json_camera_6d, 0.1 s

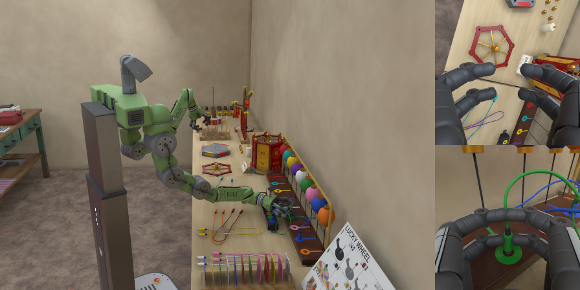R 365 316 1888, 85 22 -47, -52 30 -80, 0, tips 19 -6 130, 18 4 130, -18 11 129, -18 -11 129. L -90 -114 2402, 34 67 66, 80 -58 17, 28, tips 18 22 131, 18 -22 131, -18 -22 131, -18 22 131. Base. Camera 1019, 0 -94 -34
{"right": {"position": [0.365, 0.316, 1.888], "rotation": [0.035, -0.927, -0.374, -0.523, 0.302, -0.797], "gripper": 0.000, "thumb": [0.019, -0.006, 0.130], "index": [0.018, 0.004, 0.130], "middle": [-0.018, 0.011, 0.129], "ring": [-0.018, -0.011, 0.129]}, "left": {"position": [-0.090, -0.114, 2.402], "rotation": [-0.492, -0.470, 0.733, 0.800, -0.576, 0.168], "gripper": 0.028, "thumb": [0.018, 0.022, 0.131], "index": [0.018, -0.022, 0.131], "middle": [-0.018, -0.022, 0.131], "ring": [-0.018, 0.022, 0.131]}, "base": [0.000, 0.000, 0.000]}

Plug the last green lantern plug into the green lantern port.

{"right": {"position": [0.365, 0.325, 1.891], "rotation": [0.037, -0.927, -0.374, -0.523, 0.301, -0.797], "gripper": 0.000, "thumb": [0.018, 0.016, 0.111], "index": [0.018, -0.028, 0.098], "middle": [-0.018, -0.021, 0.101], "ring": [-0.018, 0.021, 0.101]}, "left": {"position": [-0.090, -0.114, 2.402], "rotation": [-0.490, -0.471, 0.733, 0.801, -0.574, 0.167], "gripper": 0.028, "thumb": [0.018, 0.022, 0.131], "index": [0.018, -0.022, 0.131], "middle": [-0.018, -0.022, 0.131], "ring": [-0.018, 0.022, 0.131]}, "base": [0.000, 0.000, 0.000]}
